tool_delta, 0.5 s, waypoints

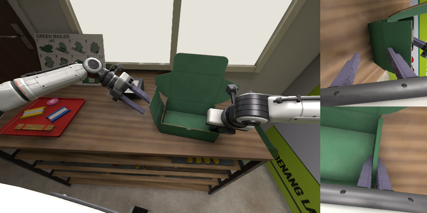R 232 428 302, 10 89 44, 98 0 -21, 9. L -58 382 376, 74 65 -15, 64 -76 -13, 70. Base. Camera 461, 0 71 71, 100 0 0

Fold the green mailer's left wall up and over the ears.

R496500507500500500491 L503531525499499501494 B500500500
